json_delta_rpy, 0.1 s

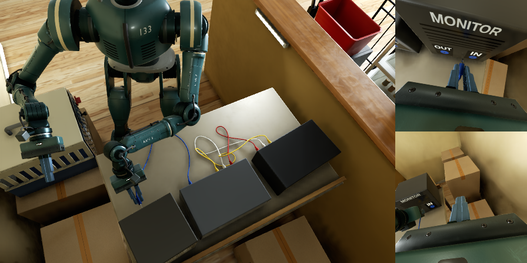R 558 -229 982, 88 22 -42, 25 -97 0, 0. L 589 24 832, 54 28 -80, 45 -89 -1, 11. Base. Camera 853 164 1834, -47 7 -88, 4 100 6

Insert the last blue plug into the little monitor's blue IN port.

{"left": {"position": {"x": 0.4, "y": -1.3, "z": -0.5}, "rotation": {"roll": 0.3, "pitch": -0.7, "yaw": 0.2}, "grip": 0.00}}
